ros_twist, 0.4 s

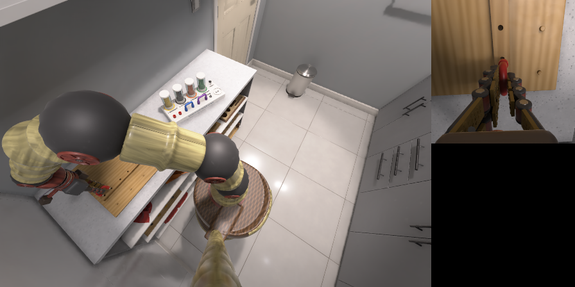R 517 335 86, -1 0 -100, -100 2 1, 10. Base. Camera 12 143 794, 25 -38 -89, -83 -55 1

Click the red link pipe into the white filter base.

twist: {linear: {x: 0.002, y: -0.065, z: 0.037}, angular: {x: 0.01, y: -0.01, z: -0.02}}
gripper: {position: 0.000}
cmd_vel: {linear: {x: 0.000, y: 0.000}, angular: {z: 0.000}}
